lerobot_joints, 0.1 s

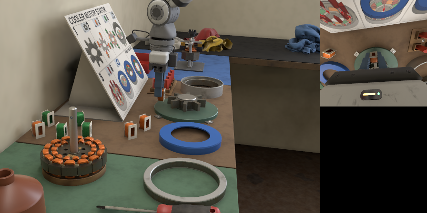R joints 27 46 90 0 43 -19, 593 -271 55, 0 0 -100, -14 -99 0, 22. Torso joints 481. Camera 581 747 382, 1 -94 -34, -100 -2 5
{"j1.pos": 26.9, "j2.pos": 46.1, "j3.pos": 90.4, "j4.pos": -0.2, "j5.pos": 43.2, "j6.pos": -18.5, "grip.pos": 20, "t1.pos": 480.8}

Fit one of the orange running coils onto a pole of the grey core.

{"j1.pos": 26.9, "j2.pos": 47.0, "j3.pos": 90.4, "j4.pos": -0.2, "j5.pos": 42.2, "j6.pos": -18.6, "grip.pos": 12, "t1.pos": 480.9}
